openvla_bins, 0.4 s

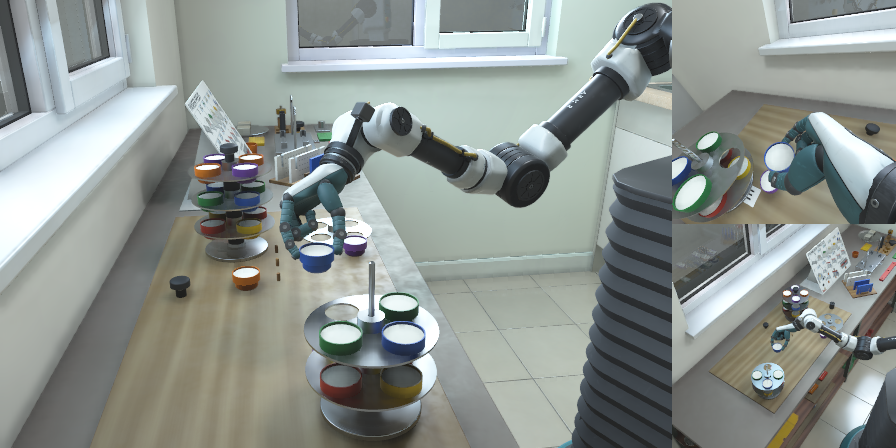R -30 34 840, 16 91 -37, -98 9 -20, 29, tips 15 16 124, 15 75 125, 6 45 62, -11 42 56, -22 42 51. Base. Camera 504, -1 -93 -36

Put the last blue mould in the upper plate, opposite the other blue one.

129 128 128 128 128 128 36 128 128 128 128 128 128 128 128 128 128 128 128 128 128 128 118 154 122
